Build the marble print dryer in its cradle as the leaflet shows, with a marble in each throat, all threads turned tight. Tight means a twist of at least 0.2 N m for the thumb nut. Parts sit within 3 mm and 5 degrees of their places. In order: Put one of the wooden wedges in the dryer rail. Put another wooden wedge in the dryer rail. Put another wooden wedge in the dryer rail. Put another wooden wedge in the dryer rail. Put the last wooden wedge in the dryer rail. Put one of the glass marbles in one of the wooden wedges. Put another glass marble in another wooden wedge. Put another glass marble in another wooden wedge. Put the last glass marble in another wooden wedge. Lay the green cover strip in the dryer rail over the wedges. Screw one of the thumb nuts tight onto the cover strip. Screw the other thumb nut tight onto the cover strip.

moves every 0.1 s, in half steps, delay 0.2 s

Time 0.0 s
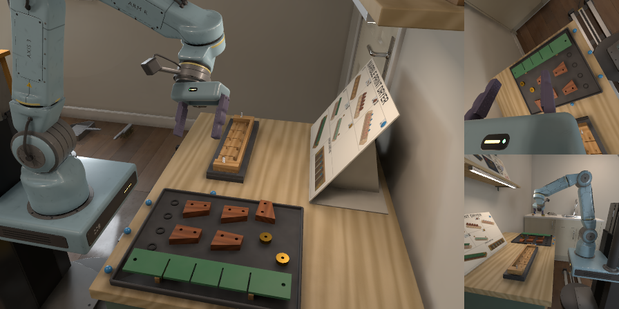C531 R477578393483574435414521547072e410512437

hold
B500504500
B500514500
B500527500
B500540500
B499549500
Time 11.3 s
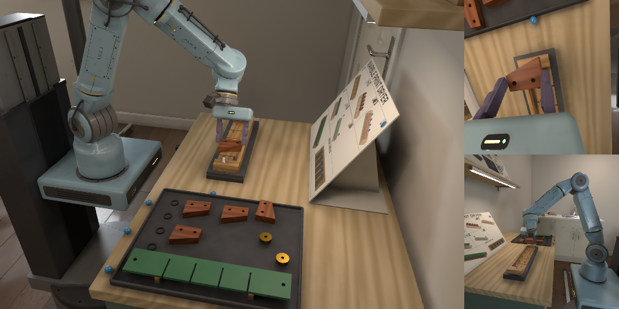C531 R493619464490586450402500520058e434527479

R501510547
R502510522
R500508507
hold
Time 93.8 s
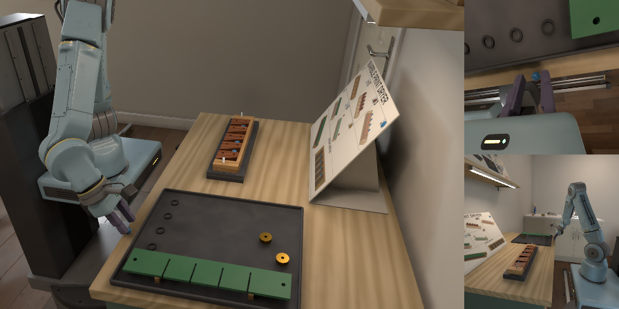C531 R444639393545589492482500402027e425533451

hold
hold
hold
R502500499500500500486
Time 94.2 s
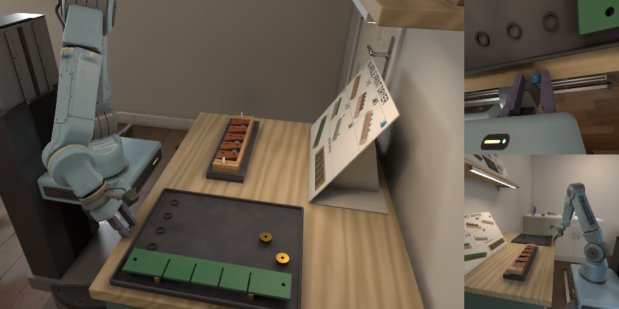C531 R444641393545589492482500402027e425533450

hold
hold
hold
hold
hold
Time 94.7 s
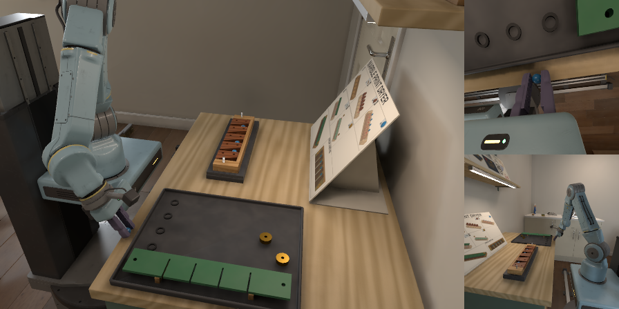C531 R444641393545589492482500402015e425533450

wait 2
R498490501
R498476501
R500454500
R501438502
R505430508
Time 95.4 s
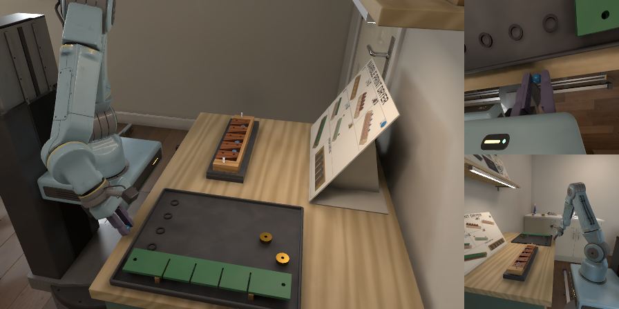C531 R444637394545589492482500402015e423531454

R512434519500498500500
R526452541498494501500
R540474562499490503500
R554490582501488502500
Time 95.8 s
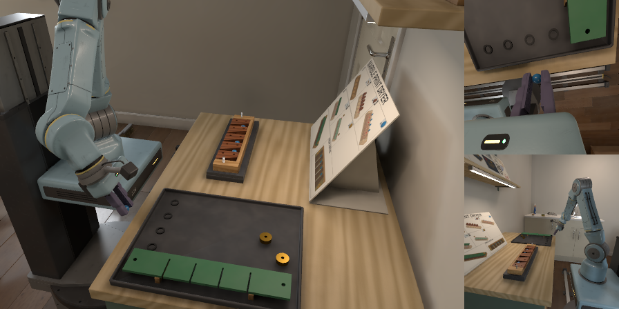C531 R446623396546589492483500401015e418525465

R561496596501488502500
R564498601501486502500
R567500605501486502500
R564502601501486502500
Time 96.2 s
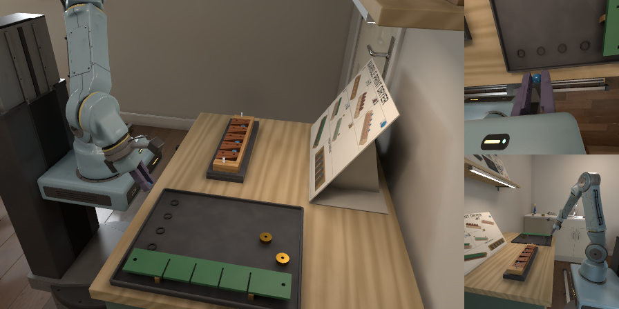C531 R458621415545589496492500400015e413522477

R564500601498486501500
R565500603498486501500
R565500603501486502500
R564500601501486502500
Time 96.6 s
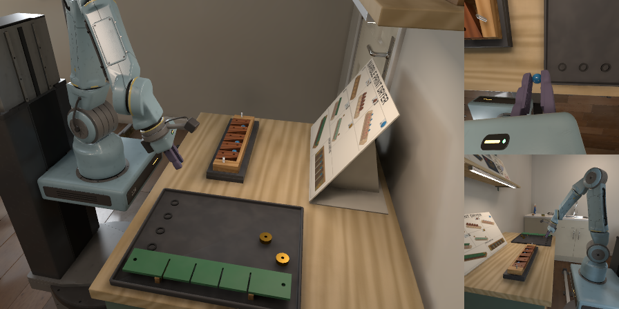C531 R473621437544590500502499400015e411520484

R564498601501486502500
R565498603501486502500
R564500601501486502500
R565502603500486500500
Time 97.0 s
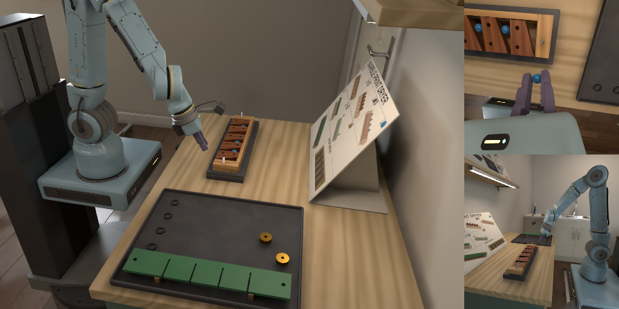C531 R487621459542591505513500401015e413521488

R564502601500486500500
R560506595501488502500
R556512588501488502500
R542518566500490500500
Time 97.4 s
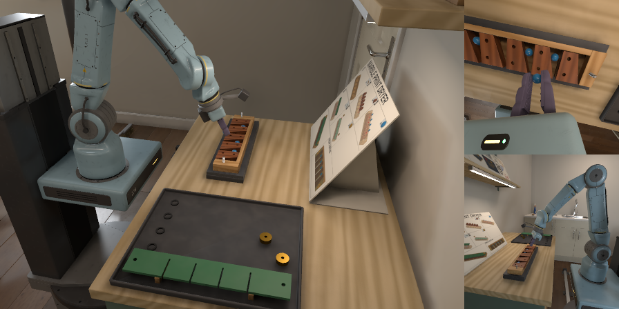C531 R502622481540591509523500403015e422522493

R528522544
R513520520500498500500
R504518507
R501512502
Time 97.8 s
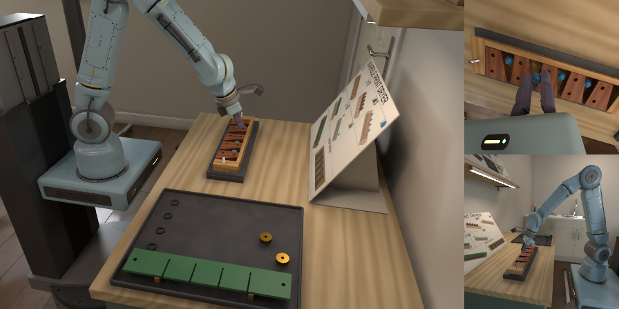C531 R510626494539591511528500404015e430525496

R500506500
R499502498
R499502498
hold
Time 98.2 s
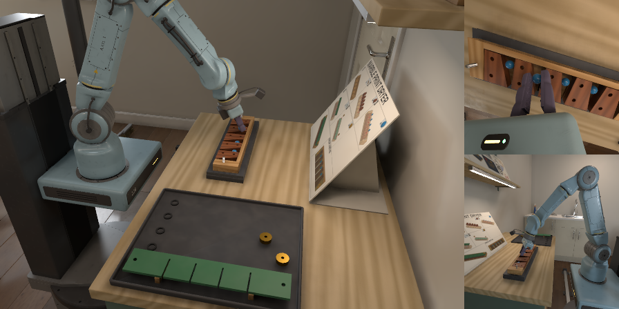C531 R510628495539591511528500404015e431525496

hold
hold
R502504499
R503510501
R503512501
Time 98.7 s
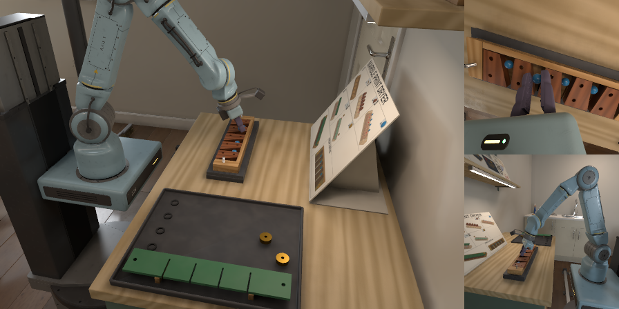C531 R510628494539591511528500404015e431525496

R501510502
R500506500
hold
hold
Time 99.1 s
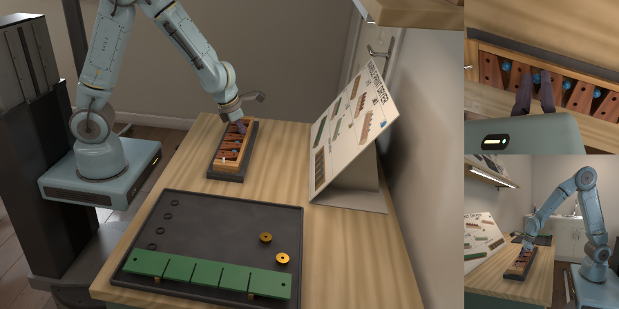C531 R511631494539591511528500404015e433526495

R500500500500500500512
hold
hold
hold
hold
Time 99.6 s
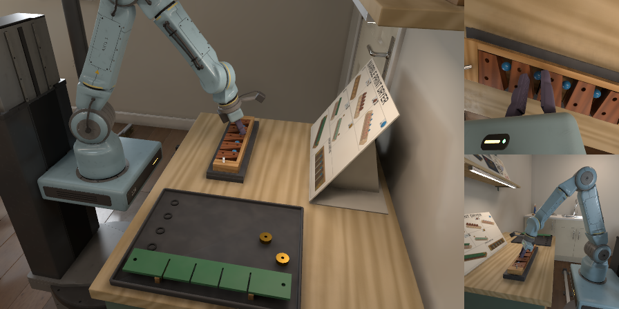C531 R511631494539591511528500404027e433526495

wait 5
R500488500
R499476498
R500464496500498500500
R500460488498492501540
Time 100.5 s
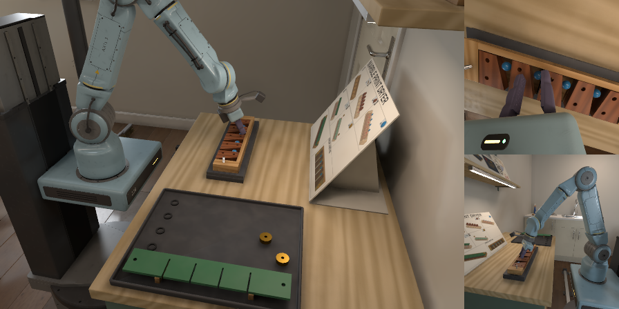C531 R510629494539591511528500404027e431525496

R495468470498478504540
R490482447499466506540
R489494427497454507500
R486498419494446506500
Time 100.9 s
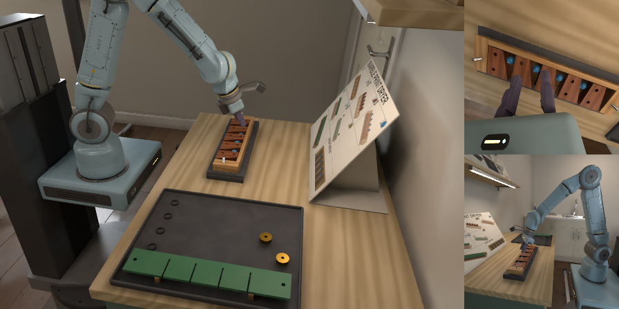C531 R510622490536592515539500408044e428524492

R484502408494442506500
R482502398493434507500
R480502387491428508500
R480502382490426506500
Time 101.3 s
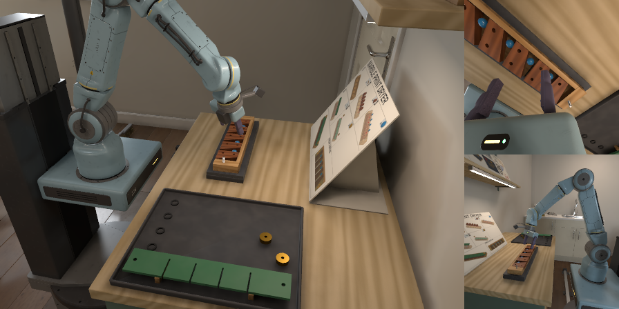C531 R506621471523594524573499432068e433527483

R479502378489424505500
R482502379488424503500
R482502379487424501500
R481502377486426500500
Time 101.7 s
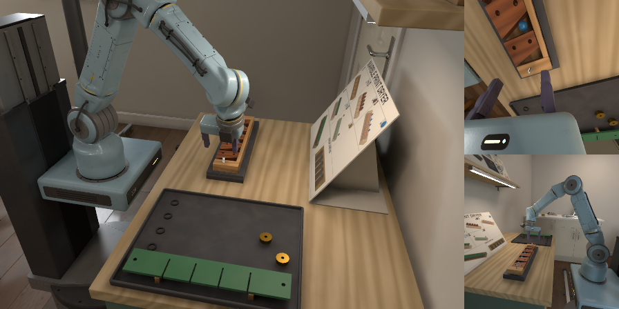C531 R501621445505597525598500482068e440532470

R482502374486424497500
R484502378487424494500e502528437
R484502375488424493500e497528436
R485500377488424493500e495528437
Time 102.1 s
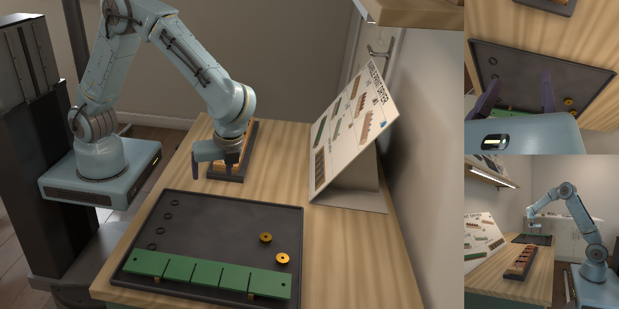C531 R497621418494599515592500538068e442538457

R487502378489424490500
R485506379491424489500
R486512385492430488500
R491520408494444490500
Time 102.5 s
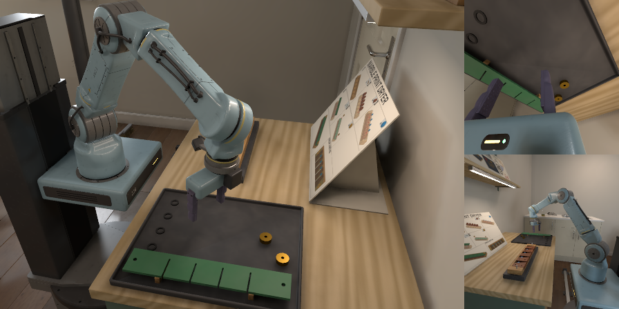C531 R493622392495600504556500583068e441545442

R494524435496458493500
R500530462498474497500
R502532485498488497500
R501530494
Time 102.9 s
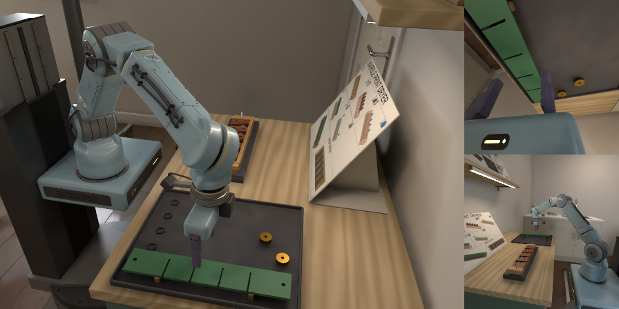C531 R490626374499600500521500598068e439552432

R501522497
R502516499
R501508502
hold
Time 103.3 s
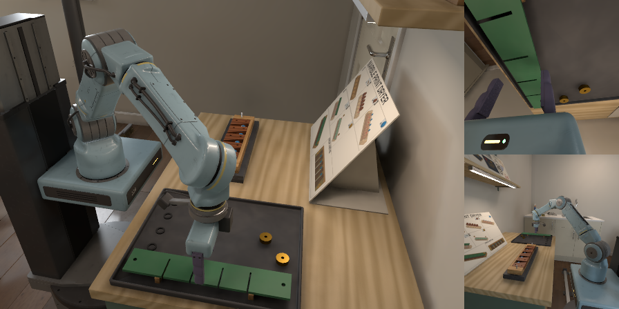C531 R490632372500600500518500598068e440553430

hold
hold
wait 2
R500504500
R503510501500502500500
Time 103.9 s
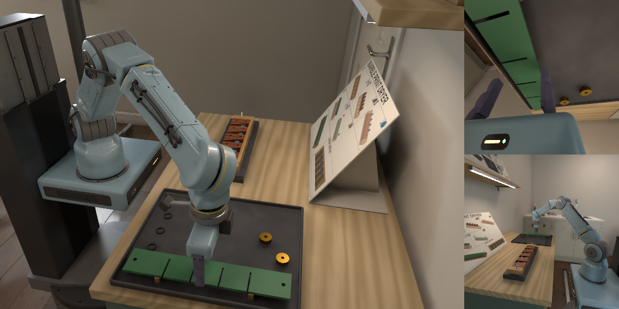C531 R491633372500600500518500598068e440553430

R503514501
R501514502
R499514498
R500514496
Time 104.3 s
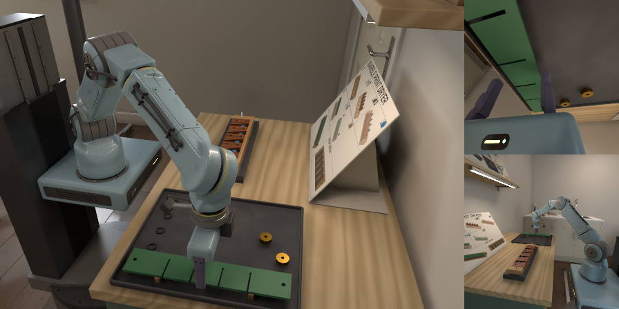C531 R491635373500600499519500598068e440554430

R498510494500502500500
R498506494
R498504494
hold
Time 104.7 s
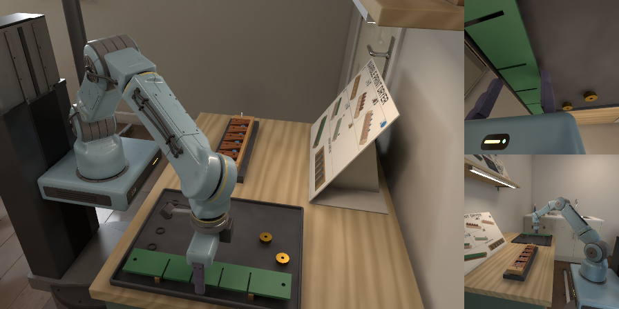C531 R491637372500600500520500598068e441556429

R500500500
R500498500500500500479
hold
R500500500
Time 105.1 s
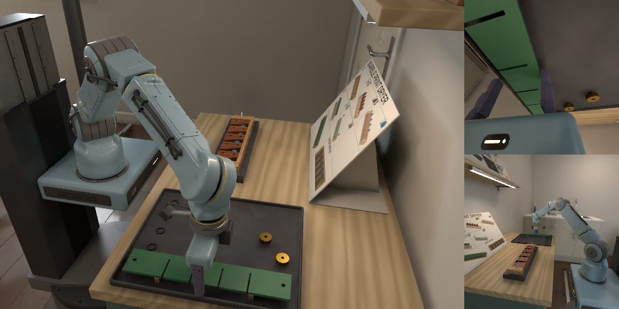C531 R491637371500600500520500598067e441556429

hold
hold
hold
hold
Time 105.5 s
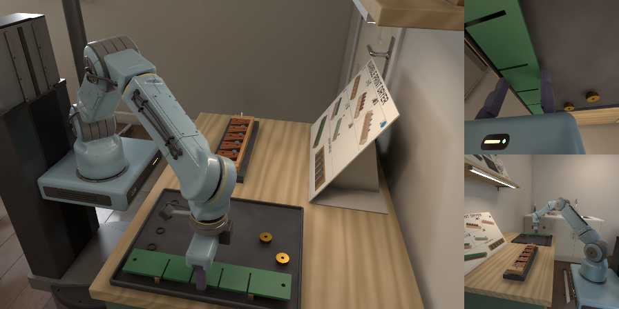C531 R490637371500600500520500598055e441556429

R500500500500500500490
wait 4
R500490500
R500478500
R500456500
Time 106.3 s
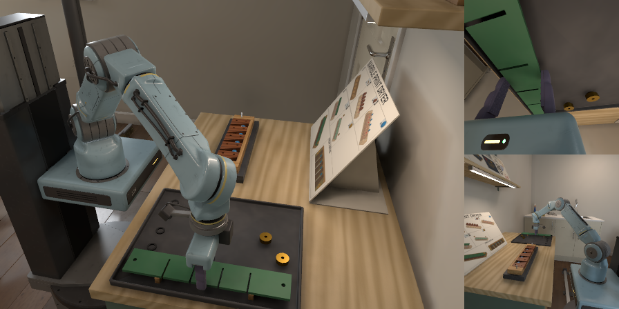C531 R490637371500600500520500598055e441556429

R501442502
R501438513500504500500
R503446527501510502500
R507464552501520502500
